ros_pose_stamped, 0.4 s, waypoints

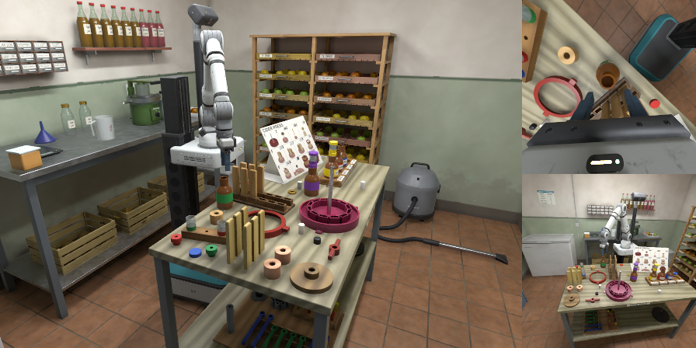R 319 -384 188, 0 0 -100, -62 78 0, 56. Base. Camera 895 -1570 647, -31 88 -35, 94 33 0
pose: {position: {x: 0.3189, y: -0.3844, z: 0.1881}, orientation: {x: -0.331, y: 0.944, z: 0.002, w: 0.002}}
gripper: {position: 0.0560}
base: {forward: 0.0000, left: 0.0000, turn_left: 0.000}

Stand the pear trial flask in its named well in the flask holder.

pose: {position: {x: 0.3091, y: -0.3896, z: 0.1743}, orientation: {x: -0.329, y: 0.944, z: 0.000, w: 0.001}}
base: {forward: 0.0002, left: 0.0000, turn_left: 0.000}
